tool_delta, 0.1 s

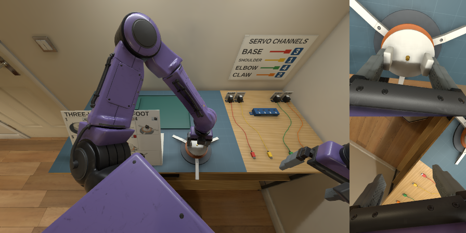R 345 364 79, 0 100 0, -73 0 68, 94. L 117 602 296, 0 100 0, 100 0 -5, 83. Base. Head 43 52. Camera 1480, 0 79 62, 100 0 0

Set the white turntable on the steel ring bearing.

R500500500 L500500500500500500511 B500500500 E500500
